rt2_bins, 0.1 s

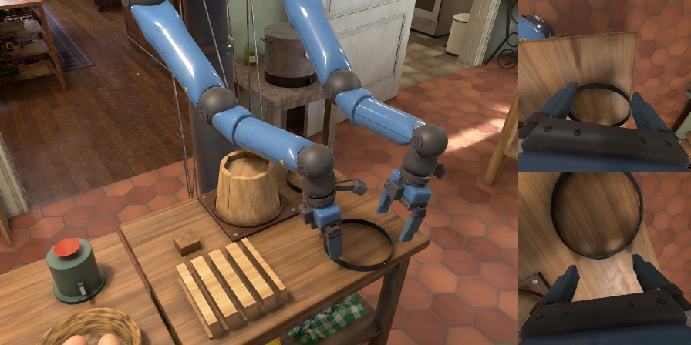R 663 25 52, 2 18 -98, 100 -9 0, 94. L 681 206 52, -2 -18 -98, 100 -10 0, 94. Base. Camera 1266 -387 743, -76 31 -58, 39 92 -1

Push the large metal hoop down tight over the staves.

0 127 128 124 128 128 126 0 128 127 124 128 128 128 0 128 128 128
